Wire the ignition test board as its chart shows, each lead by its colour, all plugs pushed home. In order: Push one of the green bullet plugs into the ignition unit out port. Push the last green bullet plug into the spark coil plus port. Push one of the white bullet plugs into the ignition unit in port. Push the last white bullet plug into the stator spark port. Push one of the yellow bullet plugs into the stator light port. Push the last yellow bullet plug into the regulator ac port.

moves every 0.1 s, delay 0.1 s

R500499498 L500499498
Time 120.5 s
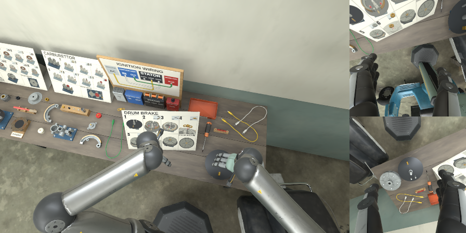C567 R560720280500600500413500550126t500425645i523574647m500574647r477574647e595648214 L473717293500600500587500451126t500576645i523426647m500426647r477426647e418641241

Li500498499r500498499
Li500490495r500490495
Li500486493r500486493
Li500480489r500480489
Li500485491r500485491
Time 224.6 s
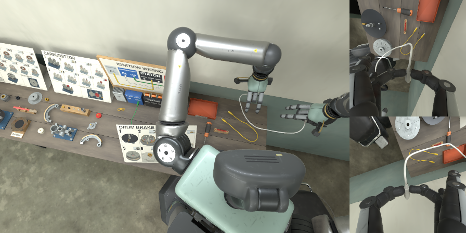C567 R636691325503599515412495547006t500486628i523589640m500509630r477578645e652610242 L588700359514599493512505599006t500514628i523423645m500490630r477423645e502620363

L498487500500465501500e500492494
L499487500500465500500e501488492
L498488500500466500500e503488491
L498489500500469501500e504487490
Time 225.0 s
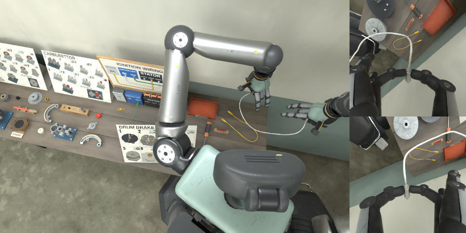C567 R636690325503599515414495550006t500486628i523589640m500509630r477578645e652610242 L588694360516599502460505591006t500514628i523423645m500490630r477423645e500615360

L498491500499475501500e505488490
L499493499500482500500e504492493
R499499499 L499496499500490500500
L499498499500496500500t500493497i500500501m500511495
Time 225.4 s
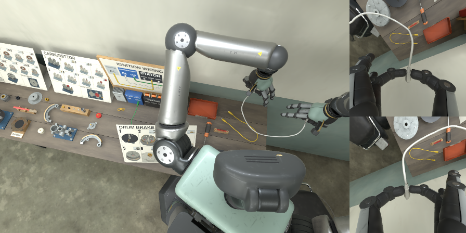C567 R636690325503599515414495550006t500486628i523589640m500509630r477578645e652610242 L587691360514599507430505571006t500514628i523423645m500490630r477423645e501610356

Lt500496498m500507497
hold
hold
L499499499
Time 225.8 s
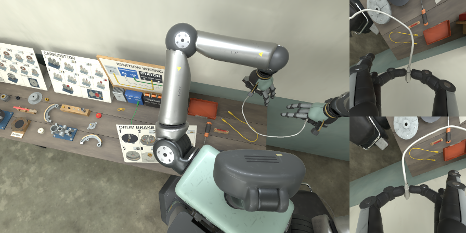C567 R636690325503599515414495550006t500486628i523589640m500509630r477578645e652610242 L587690360514599508426505567007t500515628i523423646m500490631r477423645e501610356

hold
R499499498
R499500497
hold
L500499499
R499499499
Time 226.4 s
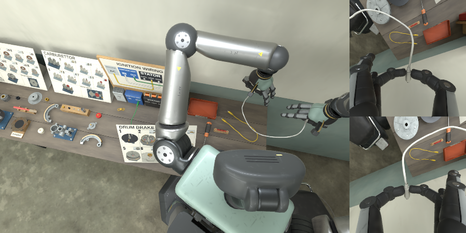C567 R636690325503599515414495550006t500486628i523589640m500509630r477578645e652610242 L587690360514599508426505567007t500515628i523423646m500490631r477423645e501610356

hold
B499502501
B496508505
B493517509
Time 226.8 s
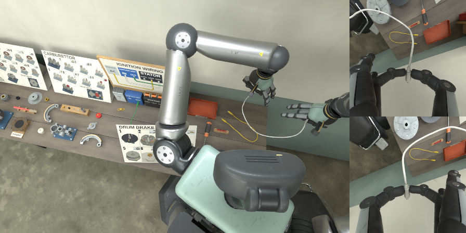C567 R636690325503599515414495550006t500486628i523589640m500509630r477578645e652610242 L587690360513599508426505567007t500515628i523423646m500490631r477423645e501610356

B489525514
B485533519
B482539523
B479546526
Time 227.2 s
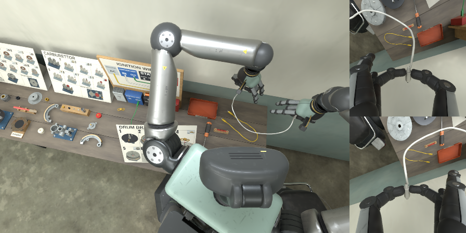C567 R622691331502599515412495547006t500486628i523589640m500509630r477578645e641610249 L572690365513599509423504564007t500515628i523423646m500490631r477423645e485610357

B477550529
B474556532
B473558533
B470562536
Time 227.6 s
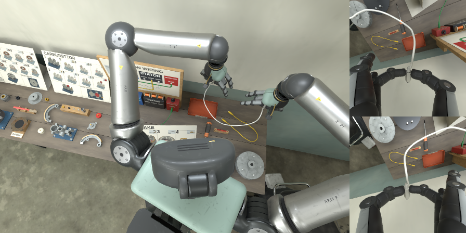C567 R590690343501599515408495539006t500486628i523589640m500509630r477578645e616610263 L537690372512599510418505557007t500515628i523423646m500490631r477423645e452610357

B470562536
B471562536
L500499498 B471563536
B472559535
